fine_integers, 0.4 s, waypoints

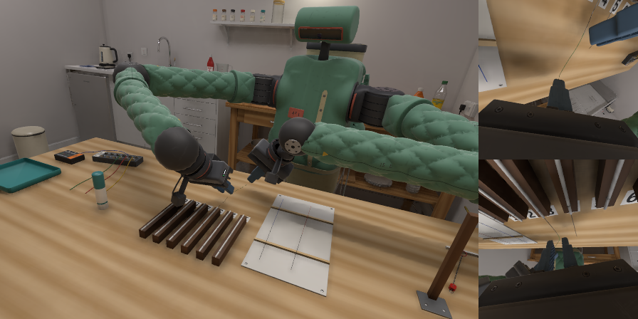R 644 -49 47, -69 14 -71, 2 -98 -21, 16. L 548 -20 49, -20 -59 -78, 18 -80 56, 0. Camera 1138 262 382, -80 -45 -39, -51 86 7
64382,-4891,4696,-27351,-1381,11005,1601,54786,-1963,4937,24909,1488,-3282,0

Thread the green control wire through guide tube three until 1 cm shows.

64380,-4855,4692,-27341,-1390,11007,1601,55886,-1617,4669,24228,1333,-3209,5
